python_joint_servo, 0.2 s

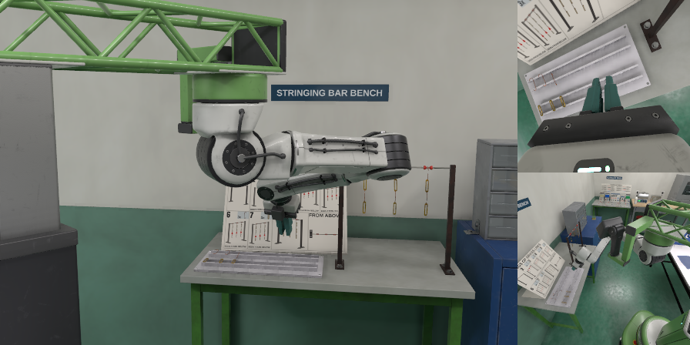R joints 25 89 -111 128 44 -70 -88, 782 270 949, 44 25 -86, 41 -91 -5, 10. Torso joints 428. Base. Camera -325 -743 1337, 69 71 -14, 71 -70 0
arm.servo_j([0.429, 1.546, -1.934, 2.232, 0.769, -1.218, -1.534])
arm.gripper.move(0.010)
torso.move(0.428)
base.move(0.000, 0.000, 0.000)

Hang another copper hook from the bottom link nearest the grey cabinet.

arm.servo_j([0.325, 1.565, -1.888, 2.152, 1.006, -1.187, -1.644])
